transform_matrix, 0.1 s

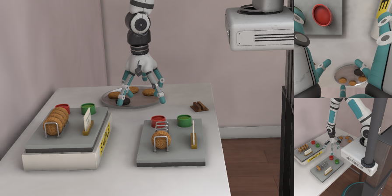R 449 44 98, 0 -8 -100, 63 -78 6, 158, tips 0 -119 127, 110 -36 131, 26 36 147, -69 94 130, -42 -14 146. Base. Camera 234 1607 617, 12 -94 -32, -99 -11 -6
matrix: 0.780 0.626 -0.001 0.449 0.624 -0.777 -0.076 0.044 -0.048 0.059 -0.997 0.098; gripper: 0.158; thumb: 0.000 -0.119 0.127; index: 0.110 -0.036 0.131; middle: 0.026 0.036 0.147; ring: -0.069 0.094 0.130; little: -0.042 -0.014 0.146
base: 0.000 0.000 0.000

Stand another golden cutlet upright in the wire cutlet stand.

matrix: 0.780 0.626 0.000 0.468 0.625 -0.778 -0.063 -0.017 -0.039 0.049 -0.998 0.092; thumb: 0.000 -0.119 0.128; index: 0.111 -0.036 0.129; ring: -0.068 0.094 0.130; little: -0.042 -0.014 0.147
